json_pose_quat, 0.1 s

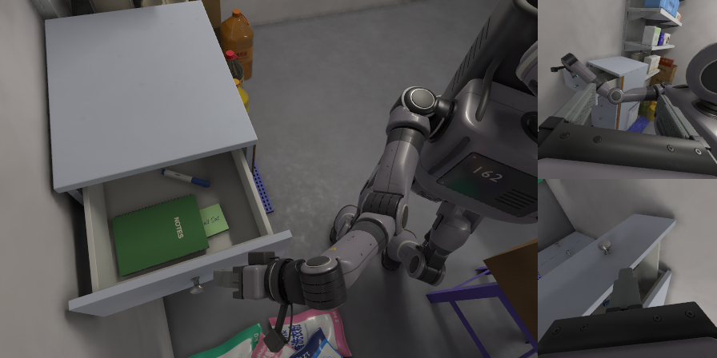R 620 -484 175, 19 -74 -65, 49 -50 71, 0. L 361 97 385, -16 -98 -7, -98 16 -6, 94. Camera 698 -406 767, -46 -13 -88, -43 90 9
{"right": {"position": [0.620, -0.484, 0.175], "rotation": [0.419, 0.865, 0.275, -0.021], "gripper": 0.000}, "left": {"position": [0.361, 0.097, 0.385], "rotation": [0.505, 0.456, -0.571, 0.459], "gripper": 0.094}}

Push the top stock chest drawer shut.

{"right": {"position": [0.619, -0.484, 0.126], "rotation": [0.434, 0.861, 0.263, -0.041]}}
